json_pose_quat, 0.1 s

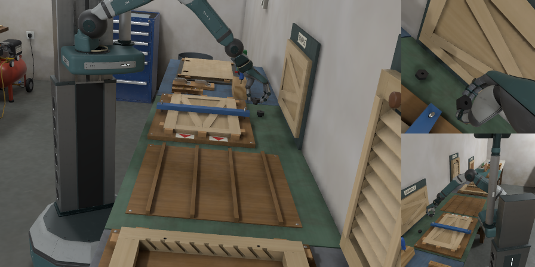R 386 597 106, 0 0 -100, 50 87 0, 31, tips 16 25 124, 24 70 125, 7 70 125. Base. Camera 1832 -470 643, -81 46 -37, 46 88 8
{"arm": {"position": [0.386, 0.597, 0.106], "rotation": [0.000, -0.259, -0.966, -0.002], "gripper": 0.031, "thumb": [0.016, 0.025, 0.124], "index": [0.024, 0.070, 0.125], "middle": [0.007, 0.070, 0.125]}, "base": [0.000, 0.000, 0.000]}

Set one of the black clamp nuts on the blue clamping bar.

{"arm": {"position": [0.344, 0.588, 0.100], "rotation": [0.005, -0.238, -0.971, -0.001], "gripper": 0.016, "thumb": [0.016, 0.033, 0.122], "index": [0.024, 0.065, 0.124], "middle": [0.006, 0.066, 0.124]}}
